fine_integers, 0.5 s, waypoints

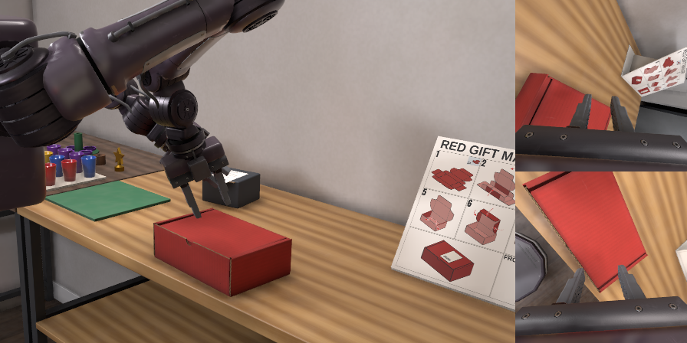R 461 -61 159, 38 -2 -92, 86 -36 36, 50. L 578 70 167, 58 -54 -61, 28 -56 78, 29. Base. Camera -219 -996 543, 62 74 -26, 77 -64 3
46126,-6063,15945,23663,16220,4533,5024,57842,6999,16690,21795,6761,5613,2882,0,0,0

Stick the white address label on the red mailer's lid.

49278,-5428,17543,27756,10593,3941,4025,66788,15967,16838,16292,9985,7973,2882,5,-9,-1
